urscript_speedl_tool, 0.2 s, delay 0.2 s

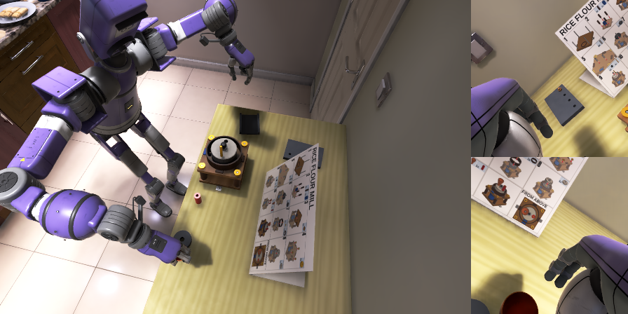R -177 800 184, 0 100 0, 94 0 -34, 67, tips 15 6 124, 24 88 125, 6 88 125, -10 41 66. L 27 622 756, -1 100 1, -89 -2 46, 21, tips 15 -22 124, 15 -71 125, 6 -44 74, -10 -40 66. Base. Camera 1786, 1 83 55, 100 -1 0

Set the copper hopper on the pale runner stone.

speedl(in_tool([0.029, 0.009, 0.084, 0.00, 0.00, 0.00]), a=5) # right
rq_move(78) # right
set_thumb([0.000, 0.000, 0.000]) # right
set_index([0.000, 0.000, 0.000]) # right
set_middle([0.000, 0.000, 0.000]) # right
set_ring([0.000, 0.000, 0.000]) # right
speedl(in_tool([0.000, 0.000, 0.000, 0.00, 0.00, 0.00]), a=5) # left
rq_move(200) # left
set_thumb([0.000, 0.000, 0.000]) # left
set_index([0.000, 0.000, 0.000]) # left
set_middle([0.000, 0.000, 0.000]) # left
set_ring([0.000, 0.000, 0.000]) # left
set_base([0.000, 0.000, 0.00])
